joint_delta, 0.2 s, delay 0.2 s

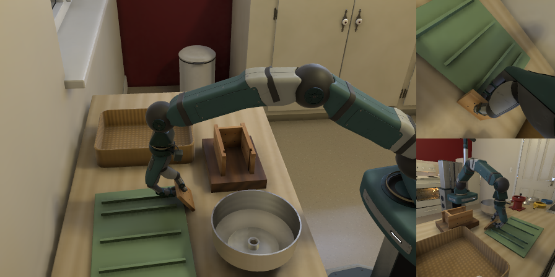R joints 18 52 61 66 -14, 635 -181 46, -58 4 -82, 81 -6 -58, 6, tips 15 26 126, 19 46 119, 5 47 114. Torso joints 480. Base. Camera 774 697 853, -20 -79 -58, -97 24 1

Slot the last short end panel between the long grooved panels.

R502457522519498494t502520495i501496498m500497498 B500500500
